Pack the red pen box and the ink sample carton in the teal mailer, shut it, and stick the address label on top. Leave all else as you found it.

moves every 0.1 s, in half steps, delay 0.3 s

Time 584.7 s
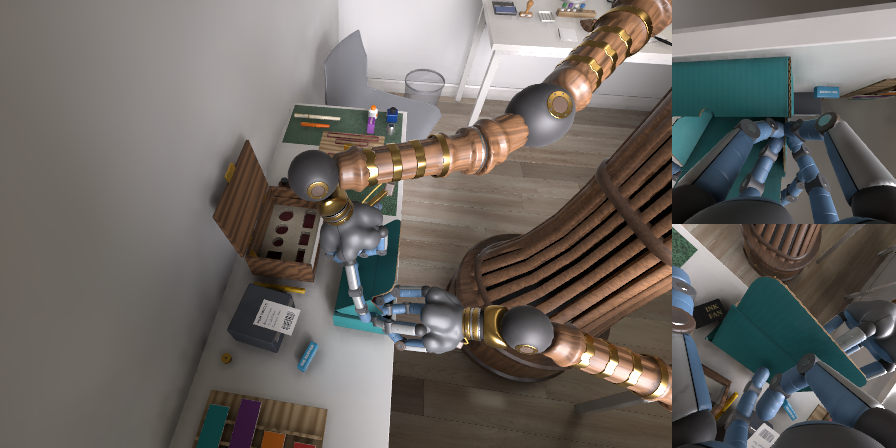C556 R516669339540592494483501401195t500357659i474500613m500625671r453500679e588600377 L518683316413542526508564424004t500512672i508499676m498488676r486501677e680662269

Rr499500501 Lt502496497
R505500503t500504504m500497502r498500502 Lt502496498
R505500503500500498500t500520515m500485507 Lt502496498
Rt500523515 Lt502496498
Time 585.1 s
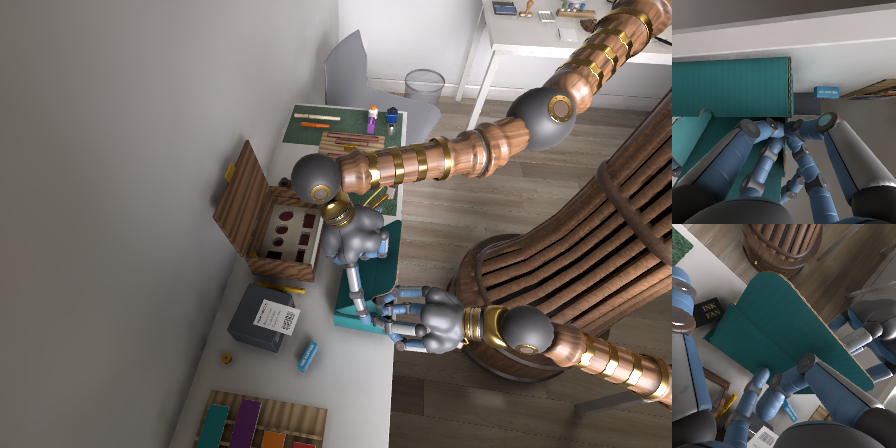C556 R516670339539592494483500401195t500357659i474500613m500625671r453500678e589602376 L518683316413543526509564424004t500512672i508499676m498488676r487501677e680662269

Rt500524514m500485506r500499500 Lt502496497
Rt500526511m500485505 Lt502496497i482504487
Rt500527509m500485504r501499498 Lt502496497
Rt500527507m500485504 Lt502496498
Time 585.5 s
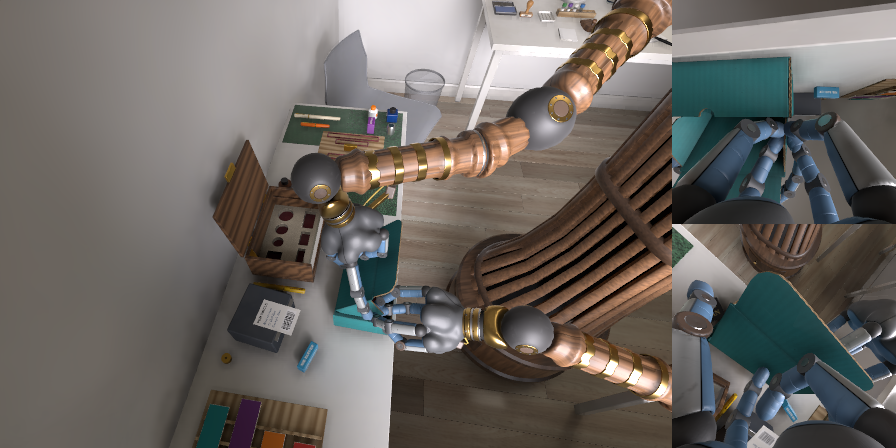C556 R516670339539592493483500401195t500378674i474500613m500612677r452500680e588602376 L518683316413543526509564424004t500512673i508499676m498488676r487501677e680662269

Rt500528506m500485503r502499498 Lt502496498m502521486
Rt500528505r500500501 Lt502496498m502522485
R502500502t500529504 Lt502496497
Rt500529504 Lt502496497i481505487m503518488
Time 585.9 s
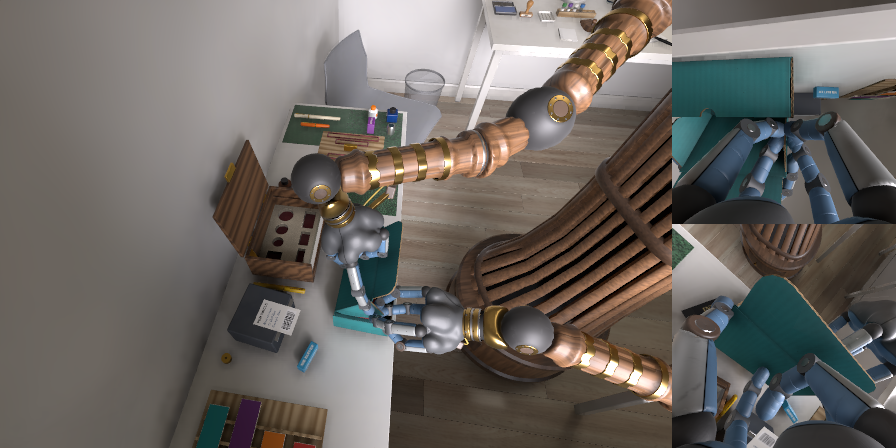C556 R516670340539592494483501401185t500399683i474500613m500603680r453499678e588602376 L518683315413543526509564424004t500512672i508499676m498489676r486502677e680662269

Rt500529504r498500502 Lt502495497m501520487r517487489
Rt500529503 Lt502496498m503518488r516487490
L502498502500500500500t502496498
Lt502496498
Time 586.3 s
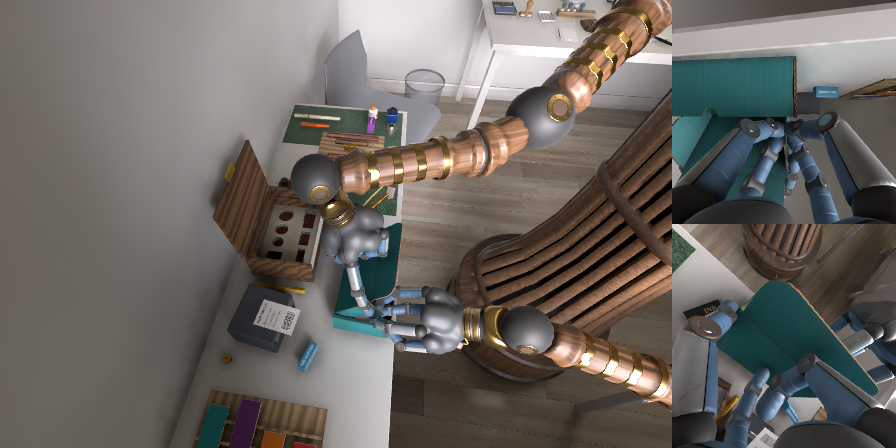C556 R516670340539592494483501401183t500404684i474500613m500607678r453501678e588602377 L518683315413542526509564424004t500512672i508499676m497489676r486502677e680662269

Lt502496498
Lt502496498i481506487
Lt502496498
Lt501498499i490503494m501509495r509496496
R502500502 L504498507t500500499i500499500m500501500r501500500
R503500504 L504498509t500501500i501500500m500499500r499500500
L502498508500502500500t500502500i502501500m500498500r499499500
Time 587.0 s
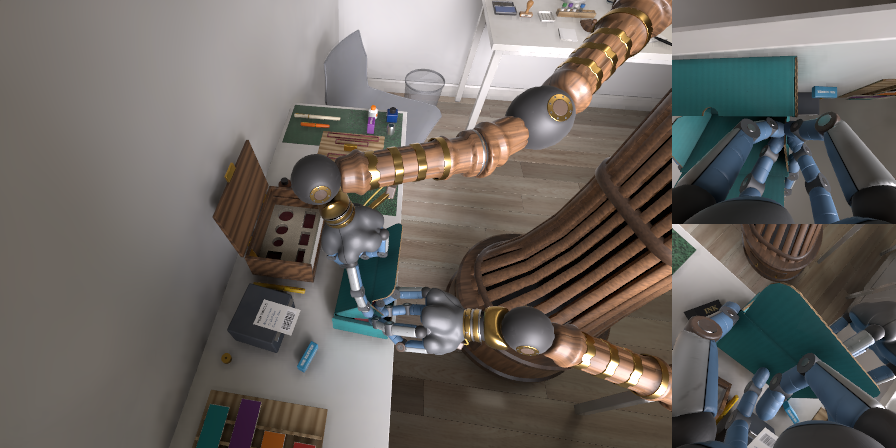C556 R516670340539592495483502401183t500407684i474500613m500610677r452501680e588602377 L518683315413542525509564424004t500512673i508499676m497489676r486502678e680662270

R503500505 L501496504t500502500i502500499m500498499r498499499
Lt500502500r498498499
R505502505 L502494502t500499500
R506502507 Lt500498500
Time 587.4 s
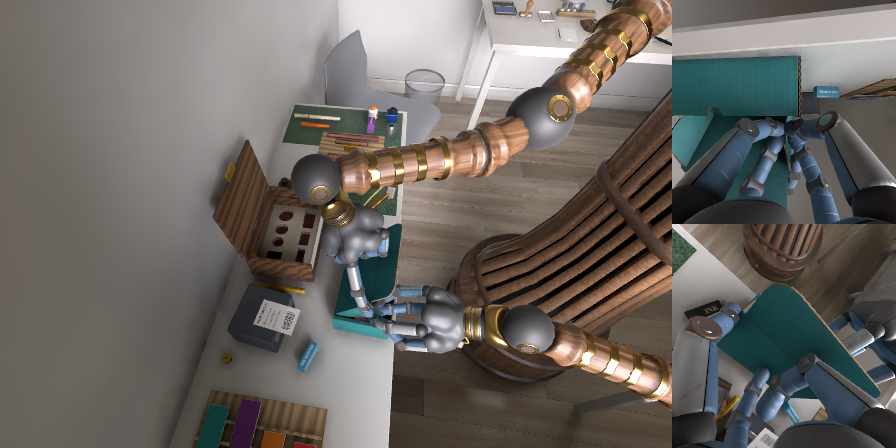C556 R516670340539592495483502401183t500408684i474500613m499610677r451502680e588602376 L519683316413542526509564424008t500513673i510499677m497487677r484504678e680662269

L502492502t500497500
R503502505 L502492502r500498500
R503502505 L509490502
L518488500t500498499
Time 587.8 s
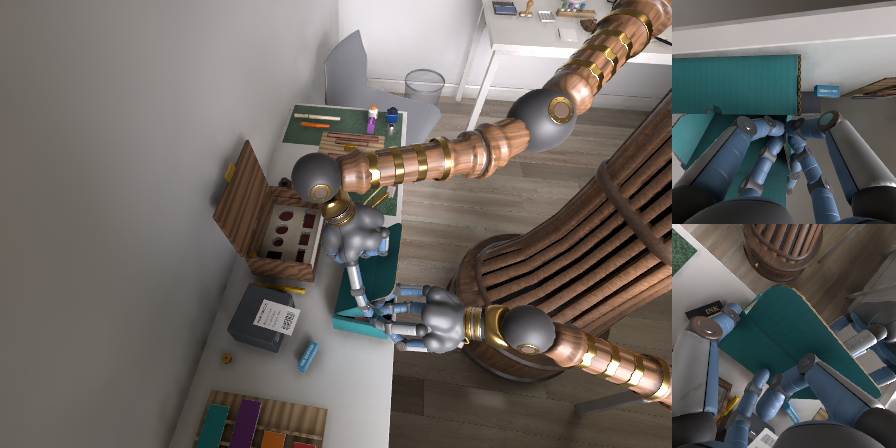C556 R516670341539592495483501401183t500410685i474500613m500612676r451502680e589602376 L519682316413542526508564424009t500514673i511499676m497485676r482503677e680662269

Rr503498498 L534488495501502504500
R505502505r504496497 L547490492502508508500
R507506503499500504500r504495497 L556486495502508510500r501500500
R511508502500500512500t500522502m499473508r504496498 L562478502504504509500t500501500i501501500m500499500r500501500
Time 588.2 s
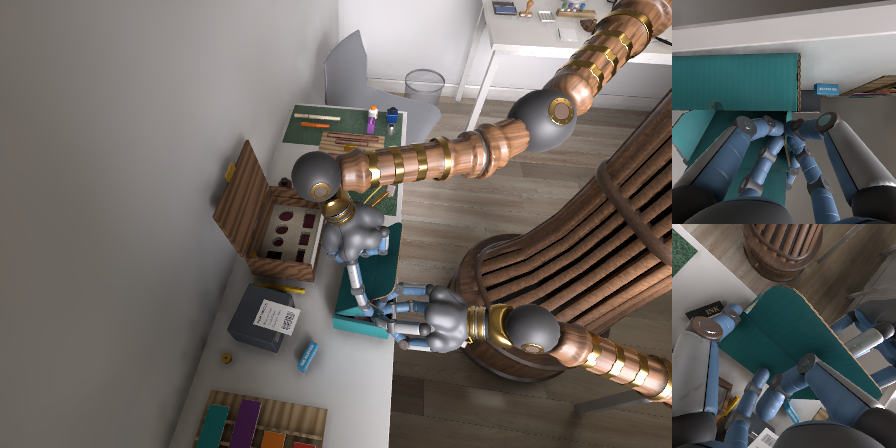C556 R516670341539592494483501401183t500410685i474500613m500613676r451502680e589603376 L520680315413542526509564424008t500512673i512499676m497485676r482501677e681661268

R515512501499500516500m499472508r503499500 L564464513504500507500t500505503i508501502m502495502r497500501e560490496
R518514500500500520500r500502502 L564452526501494504500t500507504i510501502m502494502r496499501e552496506
R520518500503500524500r497504502 L557450531500490500500t500507504i508501502m502494502r496499501e540496506
R520522500503500526500t500522502r496507503 L544460526500490500500t500505502i505501501e525494501
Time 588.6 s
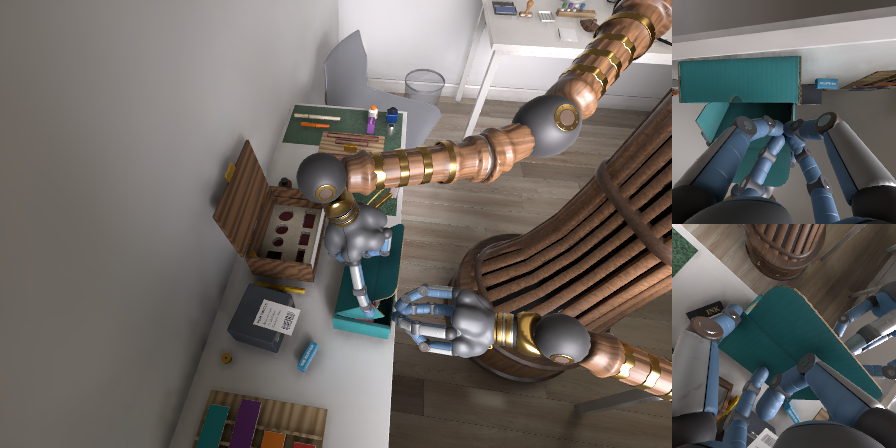C556 R517671341536593496483502401183t500411685i474500613m500614676r454497677e593605373 L532677314412536530502566425008t500512673i512498676m497485676r482501678e694657263

R516518501500500520500t500523501r495509502 L526474515500494500500t500504502e511494496
Rt500524501r496508502 Lm501499500
Rt500525502r498505501
R500502502498500500500t500524502m500470509r501498500 Lr500499500
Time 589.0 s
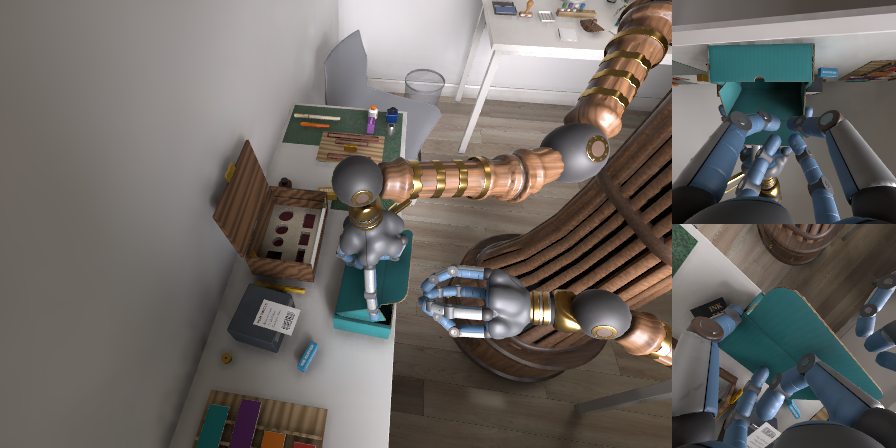C556 R520674341519598499483502402183t500412685i474500613m500615676r453500679e608616367 L544667319409534524505566425022t500520677i521500678m499479678r478501679e705656265

Rr504492498 L503498504
Rr505491497 L504494509t500506500i506500500m500494500r494500500e493496493
Rr506490497 L501488522t500511500i512500500m500488500r488500500e483494487
R502502502r506492497 L497482535t500516500i516500500m500484500r484500500e470492482
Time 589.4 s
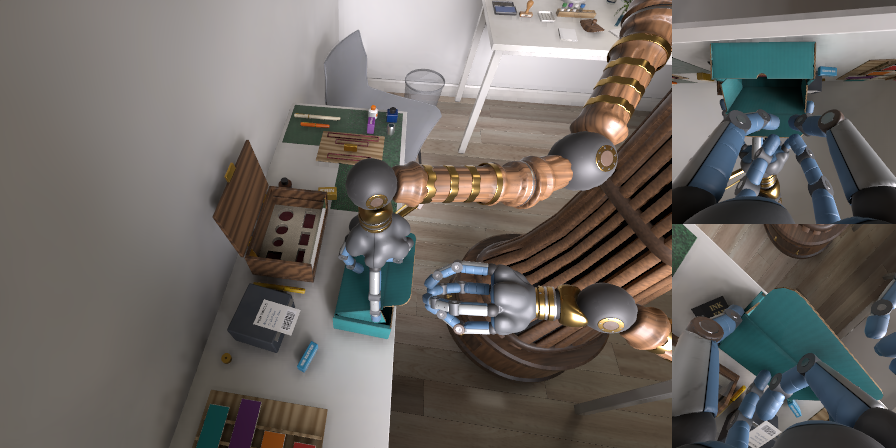C556 R521675341515599500483503402183t500413685i474500613m500616675r449506680e611619366 L545666320409534524506566426025t500523679i522500678m500478678r478500679e705656265

R502502502496498503500r504496499 L495476546t500513500i514500501m500485501r486500500e459492478
R502502502r502502501 L491482547t500508500r491500500e451494481
R502502502r500509502 L481496539500502500500e450496486
R502502502496500501500 L477510529i502500500e454496487
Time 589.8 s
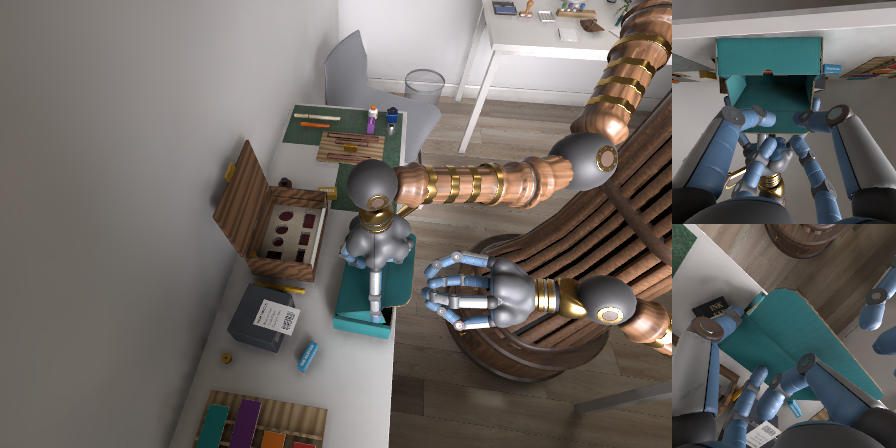C556 R521675341514599500483503402183t500413685i474500613m500616675r455495677e612619366 L545664324409534524506567426047t500534679i533500678m500468678r468500679e702655263

Rr496509502 L480514521e464498493
R502502502r495509502 L482514512e476504503
Rr494508501 L486514509e485506507
Rr496504501 L493514506e493506507
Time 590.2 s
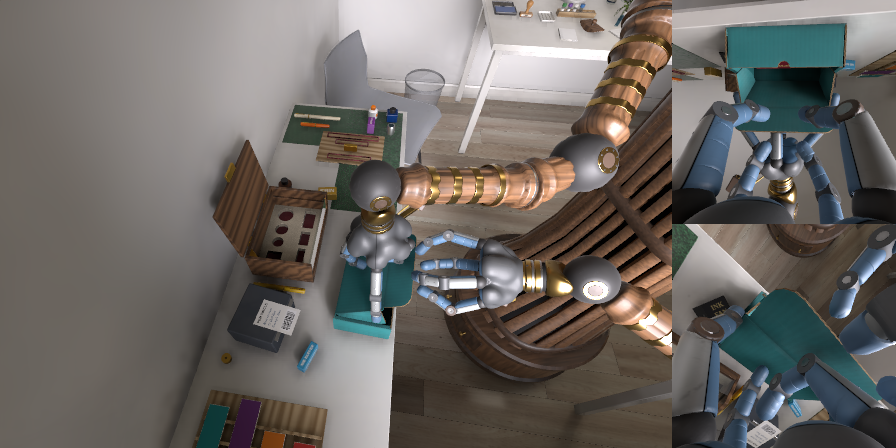C556 R521675341513599501483503402183t500414685i474500613m501617675r455498678e613619366 L541663332410535525505567426064t500541679i541500679m500458679r459500679e691654260

Rr500497500 L498514502498500502500e504506507
Rr503494499 L502514502501500504500e510506510
L506514501501500506500e517506511
L508516500501500506500e518506509
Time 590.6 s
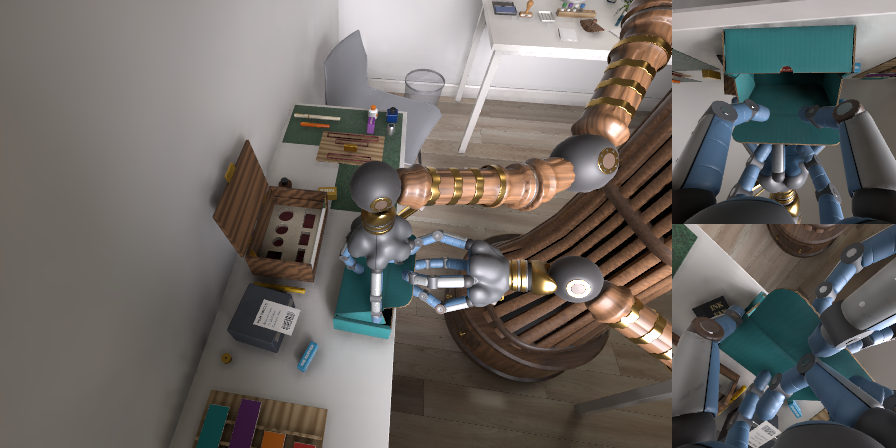C556 R522676340513599501483503402183t500414685i474500613m500617675r449507680e613620366 L538667334409535525505567426064t500542679i542500679m500458679r459500679e688656261

Rr503498499 L508518500501500506500e515504505
Rr505496499 L506522501501500504500m501501499e511500504
Rr507495499 L506524501501500504500m502502499e511500504
Rr509494498 L504528501501500504500e509502504
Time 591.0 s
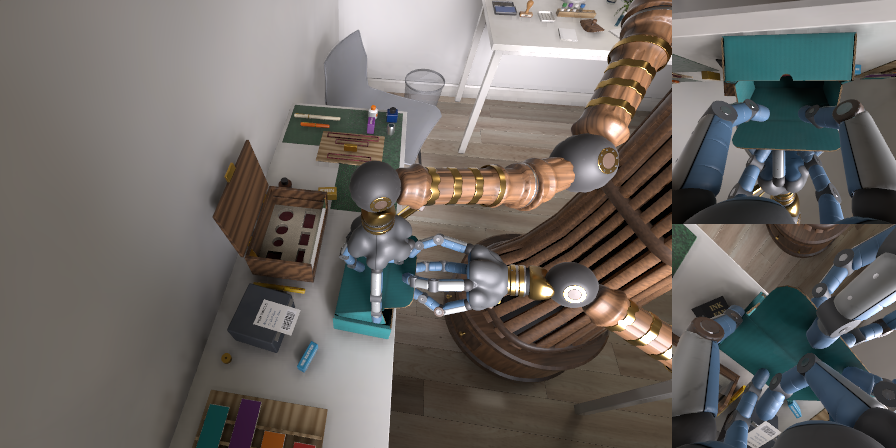C556 R522676340513599501483503402183t500414685i474500613m500616675r450502679e613620366 L538670333408531525503567426065t500542679i542500679m499457679r458500679e692657263

Rr511493498 L502528502e503504504
Rm499470509 L498530502m503504499r502503500e496500499
Rr511495498 L495530503e485496495
L491528504499500494500r503503500e475494489
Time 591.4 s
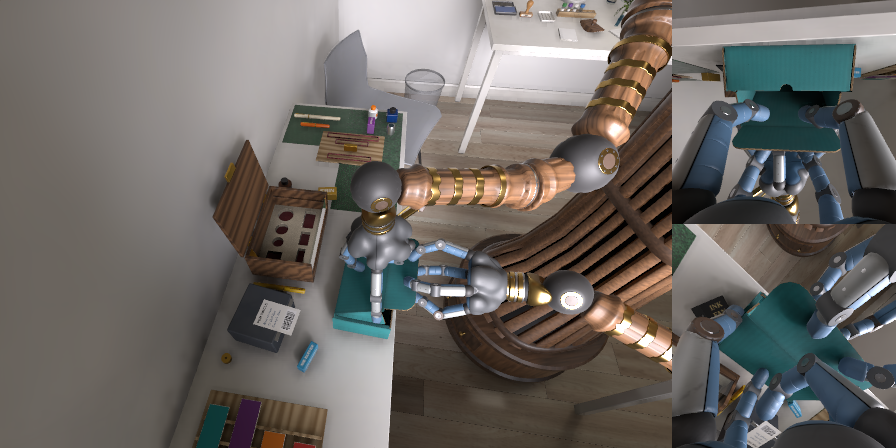C556 R521676340513599501483503402183t500413685i474500613m501616676r451500679e613620366 L539674333407527525500568427066t500542679i542500679m498456679r457498679e695658265

L487526505498500490500m503503500r503504500e466494485
L485522505496500489500r504504500e457490480
L483518506495500487500m500500501
L483514506496500482500m499499500r504504499
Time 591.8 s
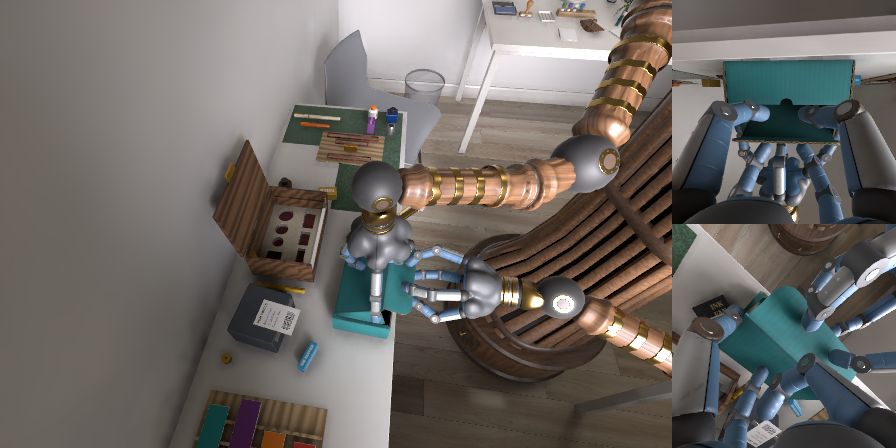C556 R521676340512599501483503402183t500413685i474500613m500616676r453498679e613620366 L538680333407527525500568427064t500542679i542500679m500458679r457498679e694658265

L485508505496500480500m498498500
L487502505496500478500r503504499e439472470
R505500503 L491498506494500479500r501503500e442474475
R507502503496498501500 L495498505494500479500r499502501e444472475
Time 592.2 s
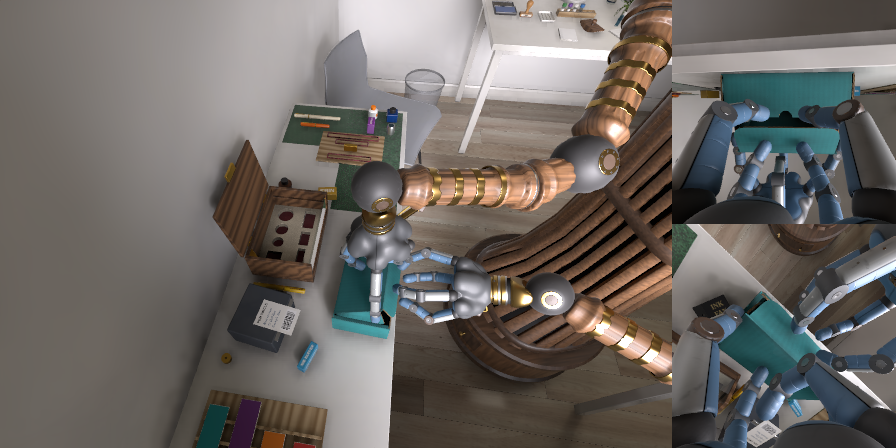C556 R521676340512599501483503402183t500413685i474500613m500616676r453498679e613620366 L535684334410536524507566425063t500542679i542500679m501460679r458499679e685656261

R508504500496498503500 L497500505496500480500r498501501
R508506500497500505500 L498502502497500484500r497500502
R510510500497500507500 L500504502496500489500r496499502
R512512500498500511500 L503506504m500499501r495499502
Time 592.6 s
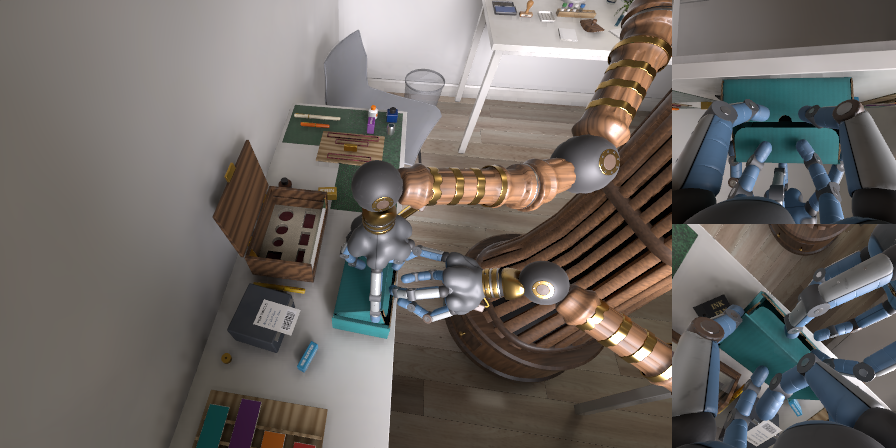C556 R521676341511599501483503402183t500413685i474500613m499616676r454497679e614620366 L533685334416550522516561422064t500542679i542500679m500459678r462502677e675650256

R512514500499498513500 L505508503499500496500r495498502
R512516500499498513500 L504510501r494498502
R512516500499500513500 L506508501r494497502
R513516501499500513500 L506508501r493497502
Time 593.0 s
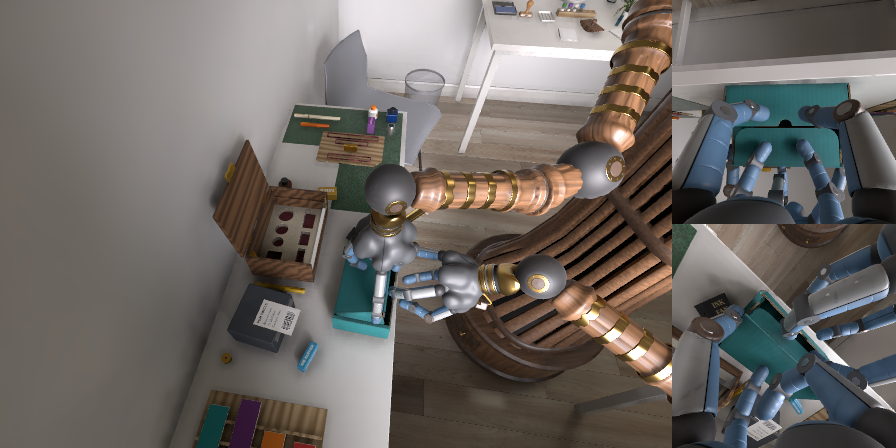C556 R522677340504600502482503402183t500413685i474500613m499616676r455496678e619624365 L534687334420557521521558421063t500542679i542500679m500459678r462503678e669647253

R512516500499498513500 L508506500500502502500
R510516500499498513500 L510504500r492496502
R508516500498500511500 L512502500500500502500
R507512503497500507500 L511500502500500502500r492496502
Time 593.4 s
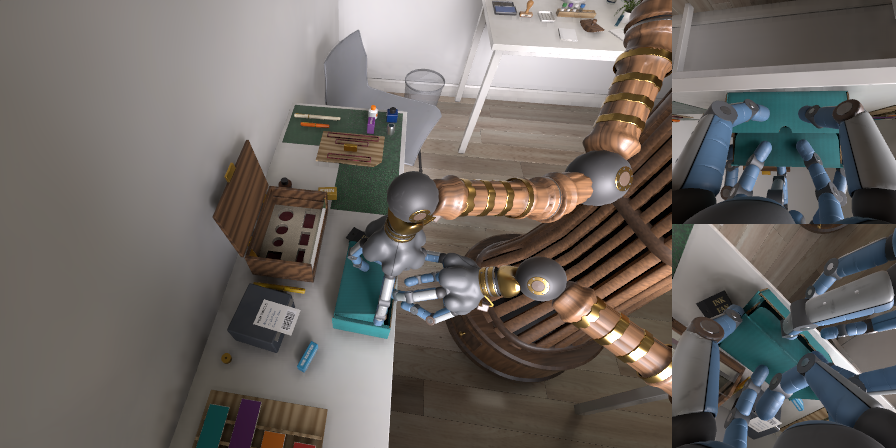C556 R523679340494600504482503402183t500413685i474500613m499616676r456496678e627631366 L535689334421558521522558421064t500542679i542500679m500459679r461502678e671648253

R507508503e510504498
hold
hold
Lr495498501
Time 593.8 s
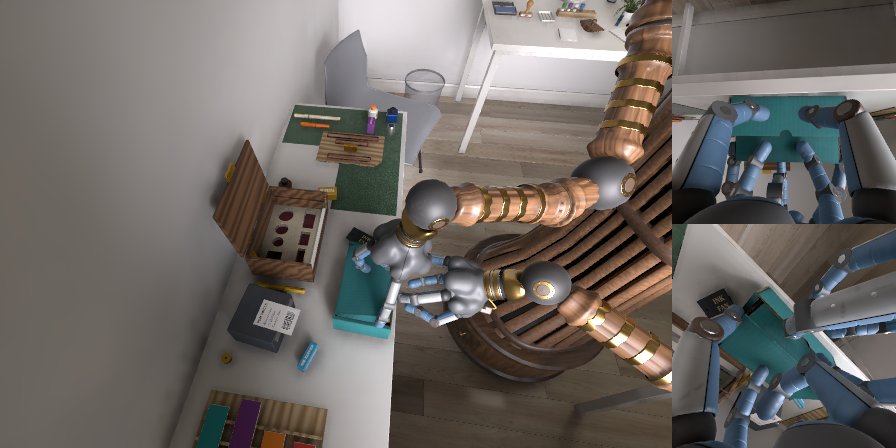C556 R524682340484599506482503402183t500413685i474500613m500616676r456496678e632636368 L538690333420556521520559422064t500542679i542500679m500458679r458500679e674648253

Rt500476493m500511494r494508501
Rm500513493r491510501 Lr496498501
Rt500477493m500514492r489510501
Rt500481492m500512492r492508500
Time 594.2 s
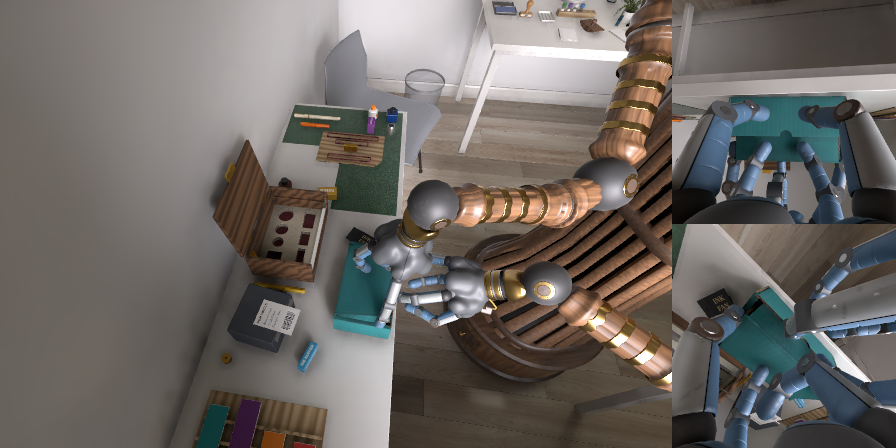C556 R524682340484598506482503402184t500413685i474500613m500616676r456496678e633636367 L538690334420556521520559422064t500542679i542500679m500458679r457500679e674648253

Rt500489496r498501500
R500498502500500500500m500503498r504496500 Lr500499500
Rt500496499r509491500 Lr501500500
Rt500495498m500499501r509492500
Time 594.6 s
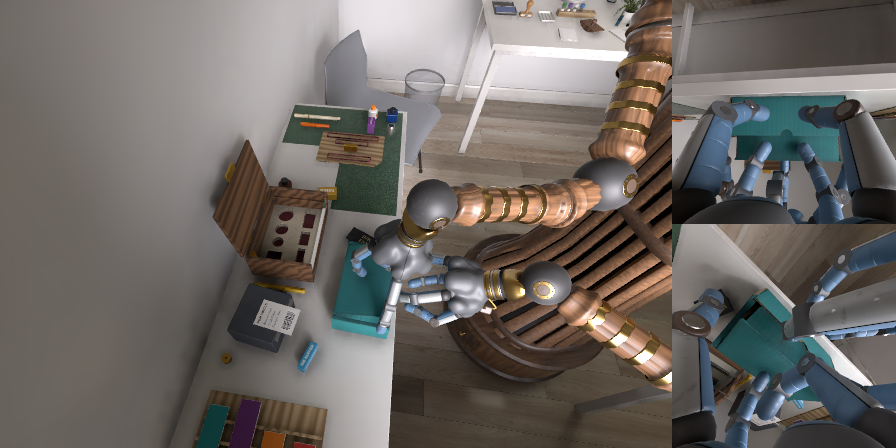C556 R525683340484599504483502402195t500382675i474500613m500631667r445507679e633636367 L537690334420556521520559421064t500542679i542500679m500458679r455498680e674648253

R503500504t500493497r511491499 Lr503501500
Rt500492495r512492497 Lr503502499
Rt500494496r512494496
Rr510499496
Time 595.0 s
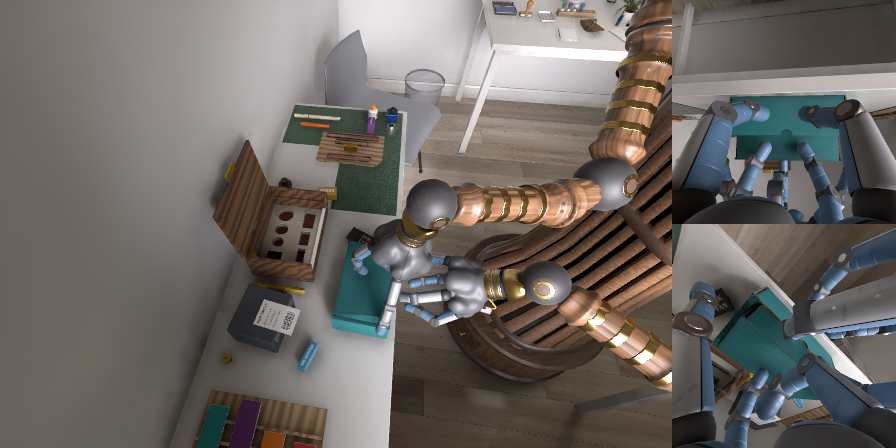C556 R524682340484599505483502402195t500376673i474500613m500633666r450501680e633636367 L537690334420556521520559421064t500542679i542500679m500458679r455498680e674648253

Rt500498499r506505498
Rr501510499
Rr496510501 L506498501t500495500i495500500m500506500r504500501
Rt500502501r491510503 L514498497
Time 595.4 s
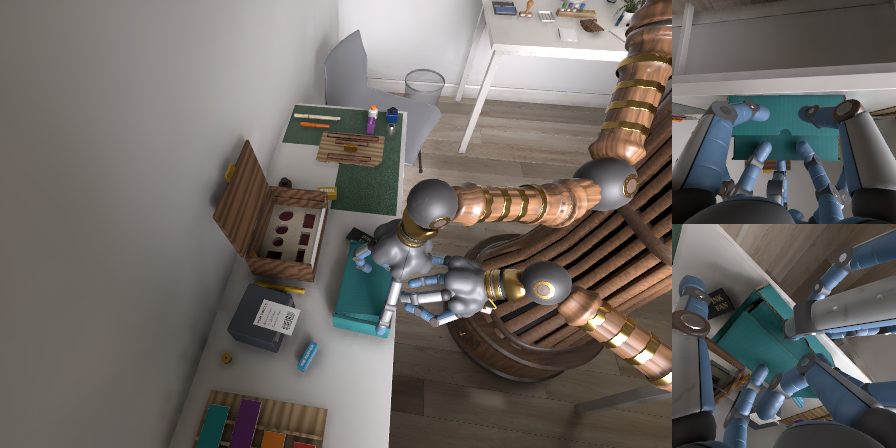C556 R524682340484599505483502402195t500368669i474500613m500632666r457494677e633636367 L537690334420556521520558421064t500542679i542500679m500458679r459500678e674648253

R504506501r490507503 L525494491t500495500i495500500m500506500r505500500
R506510501t500501500r491502503 L536492486t500495500i495500500m500505500r506500500
R508516500t500498499r494495502 L541490479t500497499i496500498m500505498r505500498
R507520503r498490502 L536488468t500491497i487500495m500514495r514500495
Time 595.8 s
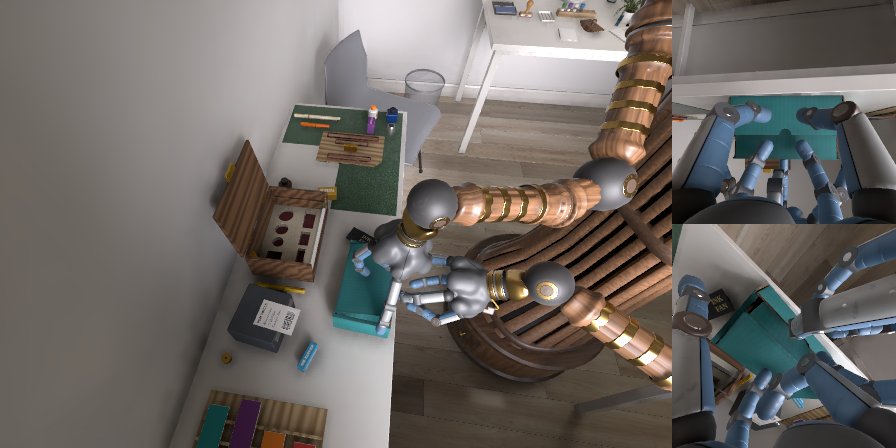C556 R524683340484599505482502402195t500368669i474500613m500632666r452505679e633636367 L539690333420556521520559421055t500537679i538500679m500463679r462500679e675648253

R505520503r504490501 L524484456t500499499i498500499m500503499r503500499
R503518504t500502501r511490498 L512484449t500495498i493500498m500507497r507500497
R503518504r514491496 L503484444t500503502i504500503m500494503r494500503
R505516503t500501500r514495496 L499484443
